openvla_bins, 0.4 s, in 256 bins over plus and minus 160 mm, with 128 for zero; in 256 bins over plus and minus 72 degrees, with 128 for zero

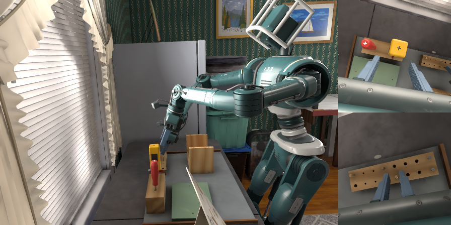R -34 216 1354, -41 89 20, 1 -22 98, 22. L -24 114 1020, -35 91 21, -1 -23 97, 66. Base. Camera 1351, -4 -97 -23

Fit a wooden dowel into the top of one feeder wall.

128 132 129 128 128 128 50 128 128 128 128 128 128 153 128 128 128
